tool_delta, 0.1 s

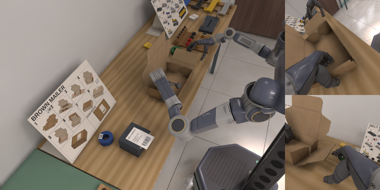R 320 994 1247, -44 84 -30, -87 -32 37, 82, tips 15 0 124, 21 95 127, 4 99 125, -12 100 122, -28 99 105. L 108 1041 940, -7 99 -12, -42 -14 -90, 60, tips 15 -8 124, 21 -82 125, 4 -84 125, -13 -80 122, -27 -82 109. Base. Camera 1063, -1 74 67, 100 2 0

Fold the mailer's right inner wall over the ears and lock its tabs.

R521509503498499489492t500507500i500504498m500495500r500496500l500498501 L500500508498500500501t500498501i500497501m500500500r500500500l500500500 B500500500
